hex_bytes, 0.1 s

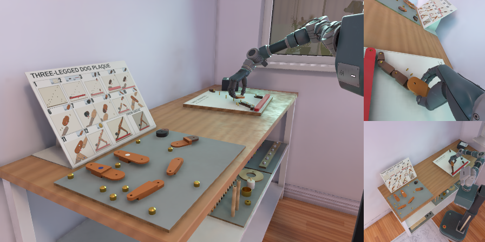R 297 308 1415, -1 100 0, -91 -1 -42, 36, tips 15 21 124, 24 72 125, 6 72 125, -10 43 56, -22 42 51. Base. Camera 368, 0 31 95, 100 0 0

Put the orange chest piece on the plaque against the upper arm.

7FD7FE81F800800800C6B800800800800800800800800800800800800800800800800800800
